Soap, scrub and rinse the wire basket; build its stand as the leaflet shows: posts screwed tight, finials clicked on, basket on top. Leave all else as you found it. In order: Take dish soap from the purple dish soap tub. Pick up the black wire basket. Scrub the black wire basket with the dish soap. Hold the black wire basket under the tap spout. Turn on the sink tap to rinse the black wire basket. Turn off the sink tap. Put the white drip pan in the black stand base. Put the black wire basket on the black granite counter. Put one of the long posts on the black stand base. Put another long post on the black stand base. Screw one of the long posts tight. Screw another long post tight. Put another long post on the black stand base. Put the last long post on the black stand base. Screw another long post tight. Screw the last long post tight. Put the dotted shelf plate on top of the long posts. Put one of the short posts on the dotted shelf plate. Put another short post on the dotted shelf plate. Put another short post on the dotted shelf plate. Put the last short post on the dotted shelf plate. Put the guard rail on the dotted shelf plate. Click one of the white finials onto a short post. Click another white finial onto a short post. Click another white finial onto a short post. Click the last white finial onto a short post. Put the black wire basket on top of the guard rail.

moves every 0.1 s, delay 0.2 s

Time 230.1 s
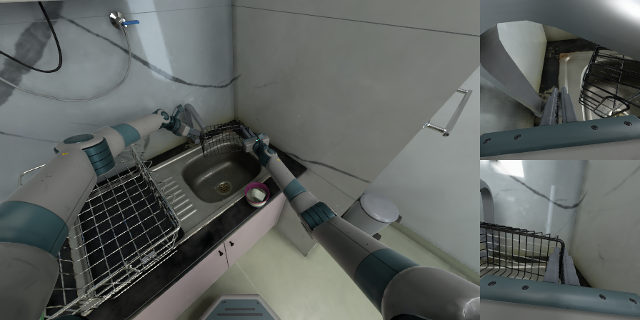C546 R501639447458500591591500542005e560630307 L443651446547570553574502432008e397580329 E500546

hold
R501497493 L501498497
R501496484
R501497476500499501500 L496490492
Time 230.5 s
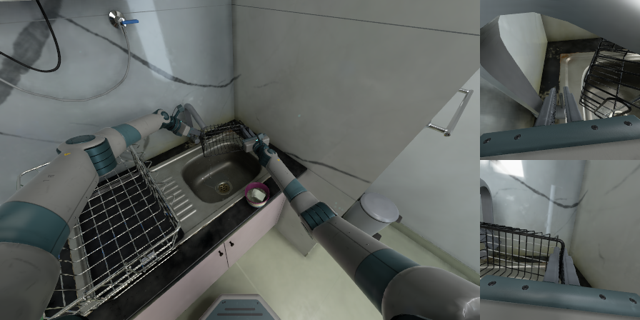C546 R501640446458500591591500542005e560630305 L443652446548570553574500433018e398580328 E500546

R502497473 L490481485
R501497472 L482468477499499501500e460472487
R499498473500498501500 L476458468497500502500e453459484
R496498477 L473450464495500504500
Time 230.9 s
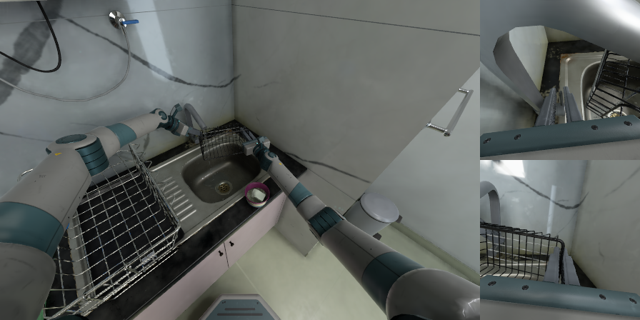C546 R501640439457500590590500543005e568633302 L440648443548570554575500433018e390576326 E500546

R492497484 L472447461493501506500
R488498490500498501500 L473446462492501507500
R486499493 L473447463492500507500
R486498495500498501500 L476452467492500506500e480458485
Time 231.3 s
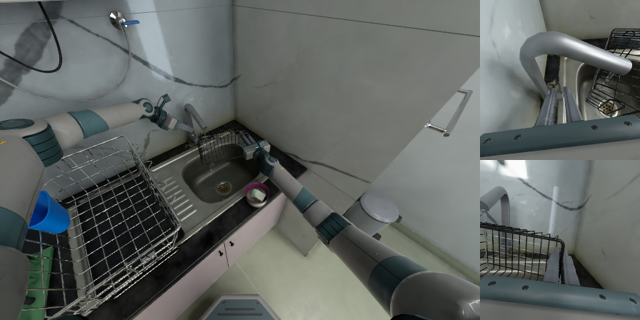C546 R498640433456500590590500544005e572635299 L430629430543576549575501434018e375559319 E500546

R486498495500498501500 L480460472493500505500
R487497495500498500500 L487472480495501504500
R487498495500498500500 L494484488
R487498495500498500500
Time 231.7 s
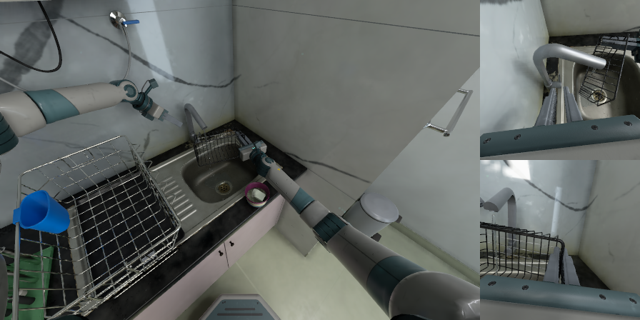C546 R494639432454500589589500546005e570635300 L424618423539581544575500434018e368547314 E500546

R486499495500498501500
R486498495500498501500
R486498494500498501500
R486498494500498501500
